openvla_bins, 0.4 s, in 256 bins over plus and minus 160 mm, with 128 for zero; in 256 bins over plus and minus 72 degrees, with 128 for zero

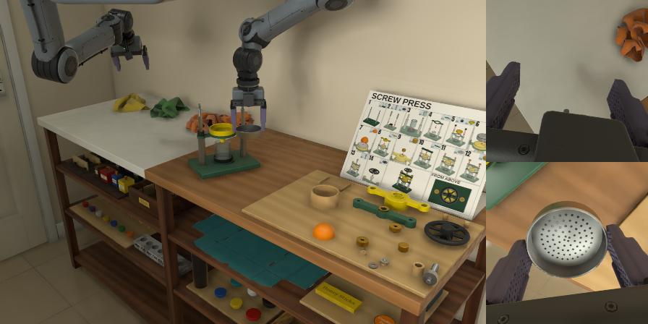R 18 -111 1394, 2 92 40, 100 -2 0, 79. L -408 -357 1650, -1 53 85, 100 -7 5, 94. Base. Camera 648, -2 -92 -40

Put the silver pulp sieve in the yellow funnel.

88 86 174 128 128 128 186 128 128 128 128 128 128 255 128 128 128
